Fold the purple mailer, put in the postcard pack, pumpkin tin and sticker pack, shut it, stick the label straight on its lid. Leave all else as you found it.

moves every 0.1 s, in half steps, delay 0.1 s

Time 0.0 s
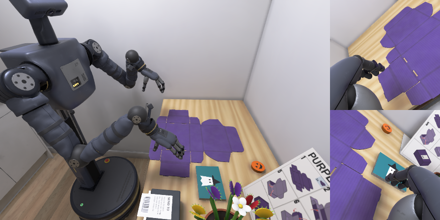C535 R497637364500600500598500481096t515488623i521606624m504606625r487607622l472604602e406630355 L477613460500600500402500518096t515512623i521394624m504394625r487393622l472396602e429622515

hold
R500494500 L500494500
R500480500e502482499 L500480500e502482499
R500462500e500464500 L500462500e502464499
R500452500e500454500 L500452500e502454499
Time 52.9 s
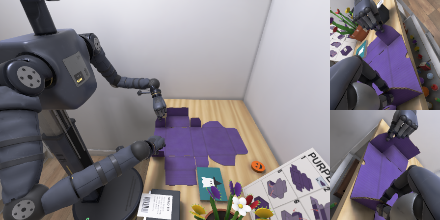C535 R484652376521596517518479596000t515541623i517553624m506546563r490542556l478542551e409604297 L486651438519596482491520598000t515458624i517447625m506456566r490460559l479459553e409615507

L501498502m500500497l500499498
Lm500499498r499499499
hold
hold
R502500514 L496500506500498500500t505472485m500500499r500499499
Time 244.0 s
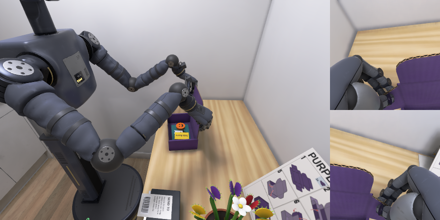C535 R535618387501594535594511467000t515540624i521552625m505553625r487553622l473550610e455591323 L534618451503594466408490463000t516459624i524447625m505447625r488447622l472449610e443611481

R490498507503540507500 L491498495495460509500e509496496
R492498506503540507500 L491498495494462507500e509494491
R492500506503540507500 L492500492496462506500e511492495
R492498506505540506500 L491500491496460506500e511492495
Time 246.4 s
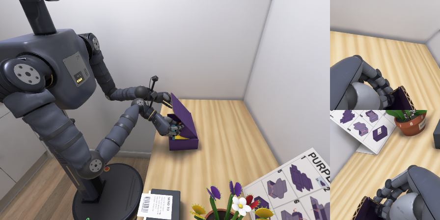C535 R512629392583546532524522405000t516538624i527551625m505552624r487551621l473550610e430617335 L511629445584546472480479404000t515460625i520447624m505446624r488448620l472449610e407626480

R483524497478484475500i492486493m499495498r501496498e442520487 L485526505521518478500
R490514498483486486500e463510490 L492516501516514486500i496516492r501504498
L497508499506506495500
R498504501497498499500
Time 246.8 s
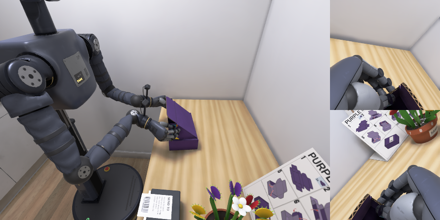C535 R509632392586537534534507406000t515539624i518552625m504552625r487551621l473550610e418621332 L508633446588537469469493405000t517460625i525447625m505447624r488448620l472449610e399624488

Rt505531485i502486494m501494497r501497499 Li495517492r500502499
L500500500
R500504500t504525489i502488495m501495498r501498499 Lt503471486i496515492m499506497
Rt501510497i500495498m500498499r500499499 Lt503478491i500510496m499504498r500501499
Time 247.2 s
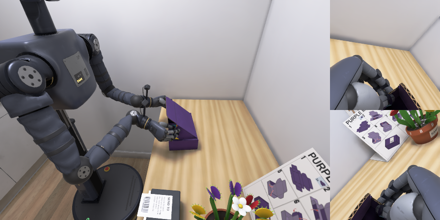C535 R509633392586537534534506406000t515540624i520553625m504553625r488551621l473550610e418621333 L508632446588537469469493405000t516460625i519447625m505447625r488448620l472449610e399624488

Rt499499500i498500500m499501500r499500500l500501500 Lt503482493i502506498r500501500
Rt499498500i497502500m499502500r499502500l500502500 Lt503485494i503504499m501503499
Rt499497499i498503499m500503500r500504500l500504500 Lt501487495r500501500
Rt499497499i499504499m500504500r500505500l500505500 Lt501489496
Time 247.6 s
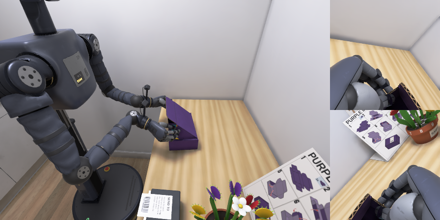C535 R509633392586538534535506406003t515537625i518554625m503554625r487552621l473552610e418621332 L508633446587537469469494405000t517460625i520446625m504446625r488448621l472449610e399624489

Rt500496500i501506500m500505500r500507500l500509500 Lt500489496m500502499
Rt500498501i502504501r500506501l500506500 Lt500490497i500504499
R497498497t501497501i502504501m501504501r500505501l500506500
R479488487i502502500r500503501l500505500 Lt500491497i500503499
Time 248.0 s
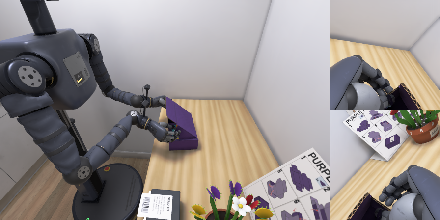C535 R509633392586538534535506406012t514533624i519560625m503559625r487560621l473560610e418621332 L508633446587537469469493405000t516461625i521446625m504446625r488448621l472449610e399624489

R459478472501500502500i502502500m500503500r500502500 Lr501500500
R456470450494496505500 Lt499491497
R467466431484490509500m500501500r500501500e485474421 Lm500501500r500499500
R489464426478484514500e501460410
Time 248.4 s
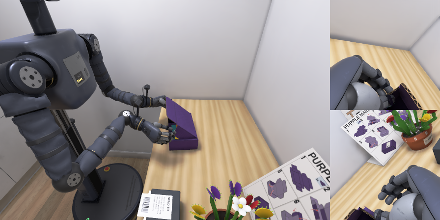C535 R501628384584541535536504407016t515531625i521562625m504562625r487562621l473564610e413621326 L508633446587537469469493405000t516461625i521446625m504446625r489448621l472449610e399624489

R508464431476482515500e512452414
R518468452479476516500 Lr499499501
R520474476481472515500t500501500i500499500m500499500r500499500
R520480496482468514500
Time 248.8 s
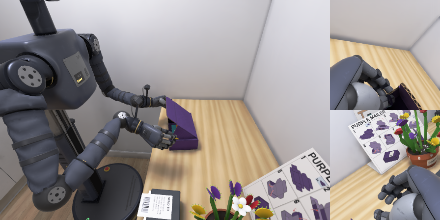C535 R502622372573556539551494414016t515531625i521562625m504563625r487563622l473564610e415611308 L508633446587537469469493405000t516461625i521446625m504446625r488446621l472449610e399624489

R523484507487468515500m500499500l500499500
R523484512487466515500
R524484514487466515500t500501500i500499500m500499500e535456471
R523484512487466515500e539454474
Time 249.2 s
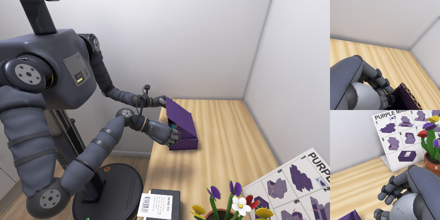C535 R506619374556568548571492430014t515532625i521561625m504561625r487562622l473564610e421603301 L508633446587537469469493405000t516461625i521446625m504446625r487446622l472449610e399624489

R524486514487466515500e537456479
R525490517487466515500e538462487
R529494522487466515500r500499500e542466497
R535506530487466515500e548472509
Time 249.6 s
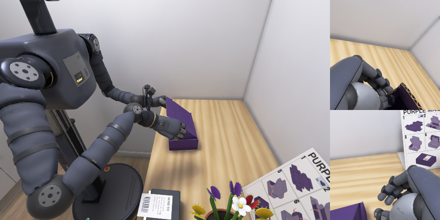C535 R511616378535577553586494450013t515533625i521560625m504561625r487562622l473563610e429594297 L508633446587537469469493405000t516461625i521446625m504446625r487446622l472449610e399624489

R540514537489466514500e553474520 Lt498492497m500502499r500501500
R543518542489466514500
R543518542487466515500
R539520544487466515500
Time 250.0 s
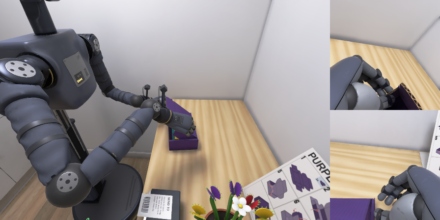C535 R518620386513585551596501474013t515533625i521560625m504561625r487561622l473563610e440588300 L508633446587537469469493405000t516461625i521446625m504446625r487447622l472449610e399624489

R536522545488468512500
R521526556491476509500
R500530564492484506500
R487528545495492504500
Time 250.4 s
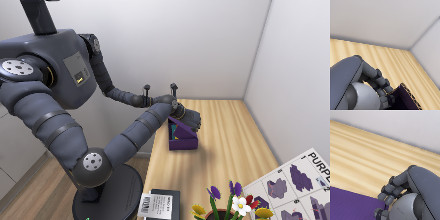C535 R524625396496589545600508494013t515533625i521560625m504561625r487561622l473563610e451585310 L508633446587537469469493405000t516461625i521446625m504446625r487447622l472449610e399624489

R486520517
R489512500
R495504498
Rt499499500
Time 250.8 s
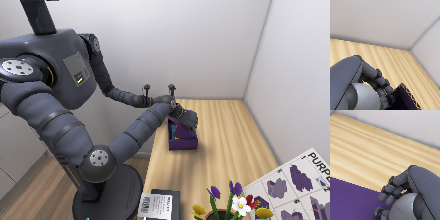C535 R521629400494590544600509496011t516534625i521560625m504561625r487561622l473563610e452588314 L508633446587537469469493405000t516461625i521446625m504446625r487447622l472449610e399624489

hold
Lt498493498i500502499r500501500
Rt498498500 Lt499497499i500501500m500501500
Lt500501500i500499500m500499500r500499500l500499500
Lt500502500i500498500m500498500r500497500l500498500
Rt498498500 Lt500503500i500497500m500496500r500496500l500496500
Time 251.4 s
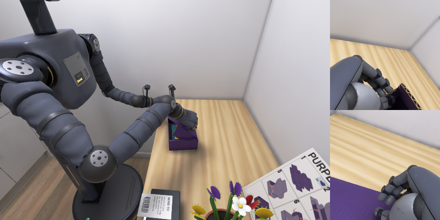C535 R521629400494590544600509496011t516534624i521560625m504561625r487561622l473563610e452588314 L508633446587537469469493405002t516463625i521445625m504446625r487447622l472448610e399624489

Lt500504500i500495500m500495500r500495500l500495500
Li500497500r500494500l500494500
Rt498497500 Li500498500r500496500l500493500
Rt498497501 L498498501t499502499i500497500m500497500r500496500l500494500
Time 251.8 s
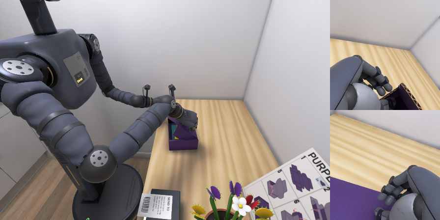C535 R521629400494590544600509496012t515534624i521560625m504561625r487561622l473563610e452588314 L508633446587537469469493405011t516466625i521441625m504441625r487440622l472442610e399624489

L479488512l500494500
Rt498497501 L457478526501500502500t499502500
L454470549507506506500
L467464567515512509500e480464583
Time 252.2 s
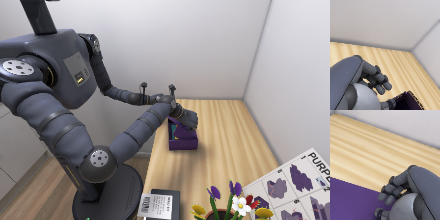C535 R521629400494590544600509496012t515533624i521560625m504561625r487561622l473563610e452588314 L502630449587539469469493405015t515469624i521438625m504438625r487437622l472435610e395623492

L487462574523516512500e501452596
R500502500 L501464567526516515500t500501500i500498501m500498501r500499500l500499500e516448589
R493510499 L501470541529516511500e519456566
R484518498 L490474513533516505500t500502500i500497500m500498500r500498500l500498500
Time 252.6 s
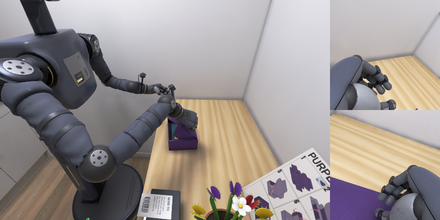C535 R521629400494590544600509496012t514533624i521560625m504561625r487561622l473563610e452588314 L499623464579552467458506409017t515469625i521437626m504437625r487437622l472435610e393614510

R478526499 L483478490535516500500
R479528498 L477482477535516495500t500502500i500498500m500498500r500497500l500498500
R480528500 L475484474535516495500t500502500l500498500
R482526499t499496501 L473486473533516496500t500503500i500498500m500497500r500497500l500497500
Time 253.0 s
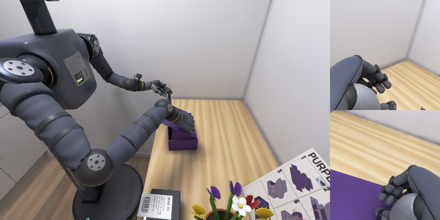C535 R517633400494590544600509496011t515534624i521560625m504561625r487561622l473563610e450590313 L495619462576559472448528419022t515471625i521435625m504435625r487434622l472432610e395610516

R487520499 L474484472532516494500e505490511
R496508500 L474486472535518495500i500498500m500498500r500498500e506490513
R504494500 L474484472535518495500t501502500i500498500m500498500l500498500e504494509
R512484501e513486499 L475486474535516495500t501502500i500497500m500498500r500498500l500498500e502496505
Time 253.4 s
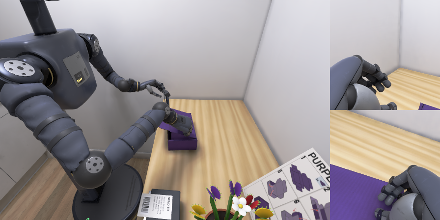C535 R515636400494590544600509496012t515533624i521560625m504561625r487561622l473563610e448592312 L490616456574563478440549436027t514474625i521433625m504432625r487432622l472430610e395608518

R518474501 L476484471532516494500t500502500m500498500l500498500e504496505
R518474501 L477484469532516494500t500502500r500498500
R520476500 L487486460535516495500m500499500
R520478500t500500501 L497486453535516495500
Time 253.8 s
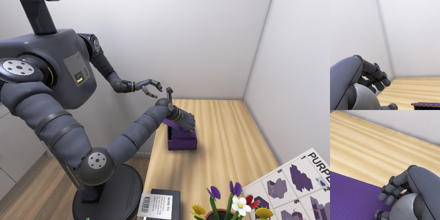C535 R519631400494590544600509496015t514531625i521560625m504561625r487561622l473563610e450589313 L485612450575565486436564458031t515476625i521430625m504430625r487429622l472428610e396608519

R514486498t501501500 L504486446533518496500
Rt501502499 L509486441533518496500
R500500500t501502499 L510486439534516493500e542520466
L508486439534516493500e544518465
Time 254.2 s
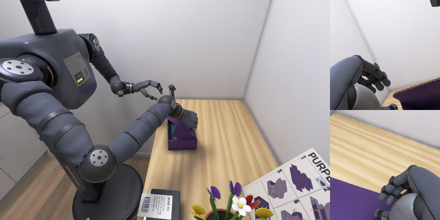C535 R521629400494590544600509496013t515532625i521560625m504561625r487561622l473563610e452587314 L486609439575565494435574484032t515477625i521430625m504430625r487429622l472428610e402612513

Rt500501500 L507486438533516496500e542518462
L510490434530516498500e541520455
L511496423521512497500e538526437
L511502416512506497500e532530424
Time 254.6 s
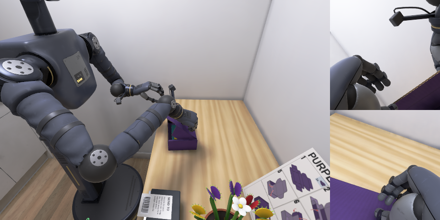C535 R521629400494590544600509496012t515533624i521560625m504561625r487561622l473563610e452587314 L488607425577564501437577509032t515477625i521430625m504430625r487429622l472428610e411616504

L508504439506504499500
L503502477502502499500
hold
hold
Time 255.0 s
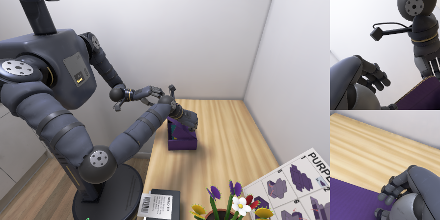C535 R521629400494590544600509496012t515533624i521560625m504561625r487561622l473563610e452587314 L489607415578563502438577513032t515477625i521430625m504430625r487429622l472428610e416621493

hold
hold
hold
R499500498
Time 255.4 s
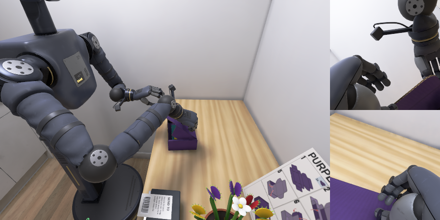C535 R521629400494590544600509496012t515533624i521560625m504561625r487561622l473563610e452587314 L489608415578563501438577513032t515477625i521430625m504430625r487429622l472428610e416620493

hold
R500500500
hold
hold
L509518500500502496500t500497500i500501500r500502500l500502500
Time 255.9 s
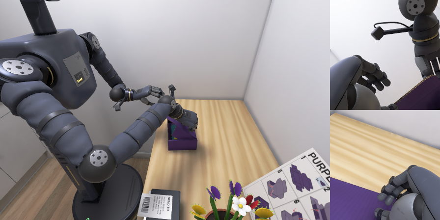C535 R521629400494590544600509496012t515533624i521560625m504561625r487561622l473563610e452587314 L489608416578563501438577513032t515477625i521430625m504430625r487429622l472428610e415620493

L519536503501504493500t500492498i500504499m500502499r500505500l500504500
L521534504t500497500i500501500m500501500
L522522501499500498500t501491498i500504499m500503499r500505500l500504500
L522516499t500500501i500502501m500502501
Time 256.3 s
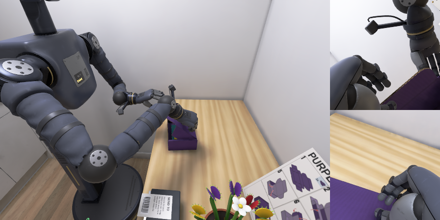C535 R521629400494590544600509496012t515533624i521560625m504561625r487561622l473563610e452587314 L492613416580560500440579514025t515471624i521433625m504431625r487433622l472431610e415620496

L520514500t500499500i500504500m500504500
L513508501t499501501m500504501
Lt500493498i500504499m500502499
Lt501484495i500508498m500503499
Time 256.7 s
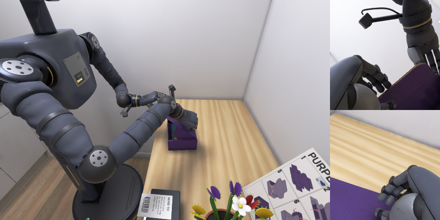C535 R521629400494590544600509496012t515533624i521560625m504561625r487561622l473563610e452587314 L496616416580560500441579514020t515470624i521436625m504435625r487436622l472433610e416619495

Lt500498500i500501500m500501500r500505500l501506500
Lt501494498i500503499m500503499
Lt499505503i500501501m500504501r500506500l500506500
Lt500502502i500501501r500506500l500506500
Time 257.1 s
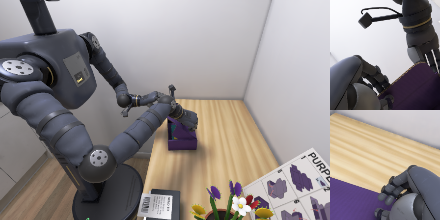C535 R521629400494590544600509496012t515533624i521560625m504561625r487561622l473563610e452587314 L496616416580560500441579514008t515461622i521440624m504437625r487440622l473438610e416619495

Li500501501m500503501r500506500l500506500
Lt500498501i500504501m500505500r500506500l500506499
Lt500496500m500505500
Lt500496500i500506500m500505500l500502500
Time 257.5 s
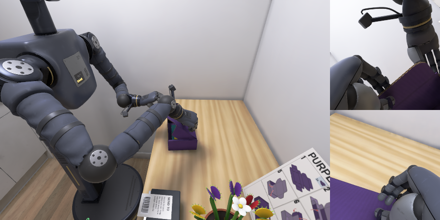C535 R521629400494590544600509496012t515533624i521560625m504561625r487561622l473563610e452587314 L496616416580560500441579514006t515463624i521442626m504442626r487446622l472445609e416619495

R503500501500498500500 Lt500495500i500502499m500505500r501501499
R523504507501494502500 Lt501489496i500508497m500502498r501503499l500502500
R547508516499488503500 Lt502478490i499513494m500504497r501504498
R564524531500478504500 Lt504471484i499518492m500507495
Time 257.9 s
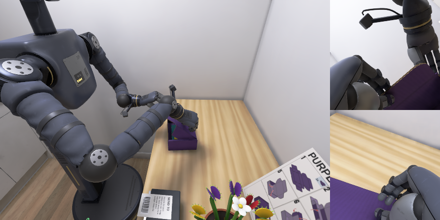C535 R523629400493590544600509497012t515533624i521560625m504561625r487561622l473563610e453587315 L496616416580560500441579514000t515460625i521445626m504446626r488448622l472448609e416619495

R568538540499470507500 Lt503472485r501504498
R564550541499470507500 Lt503472486i498518492l501501500
R559554539500474504500 Lt501472486m501506497
R543570529499480503500 Lm501505498r500502499
